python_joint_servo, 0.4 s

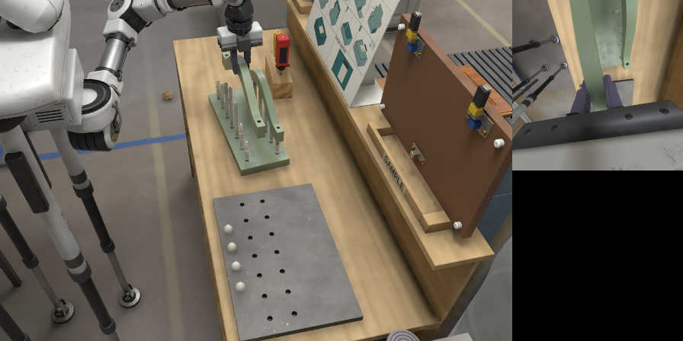R joints -74 109 64 104 63 108 46, 643 126 332, 1 0 -100, 100 9 0, 22. Torso joints 631. Camera 448 -966 1079, 15 68 -72, 98 -21 0
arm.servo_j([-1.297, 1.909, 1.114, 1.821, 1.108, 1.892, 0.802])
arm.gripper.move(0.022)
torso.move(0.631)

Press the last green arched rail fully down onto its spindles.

arm.servo_j([-1.477, 1.878, 1.200, 1.810, 1.169, 1.832, 1.015])
arm.gripper.move(0.000)
torso.move(0.632)
